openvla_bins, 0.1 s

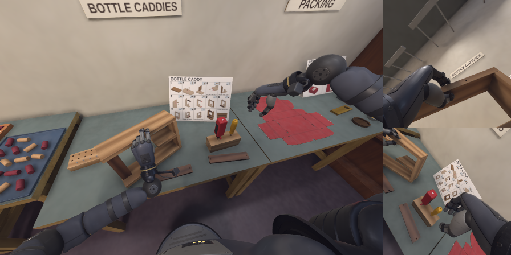R 265 -68 522, -1 68 73, -65 -56 52, 30, tips 15 25 124, 21 69 126, 3 69 125, -13 70 122, -28 72 109. L -196 23 555, -29 -69 66, 0 69 72, 12, tips 15 -30 125, 23 -57 125, 5 -57 124, -10 -41 57, -22 -41 52. Base. Head -12 47. Camera 652, 0 -68 -73

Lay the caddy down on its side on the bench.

128 128 128 128 128 128 78 128 128 128 128 128 128 128 128 128 128 128 128 128 128 128 131 129 131 128 130 133 0 128 128 128 128 128 128 128 128 128 127 126 127 128 127 127 128 128 128 128 128
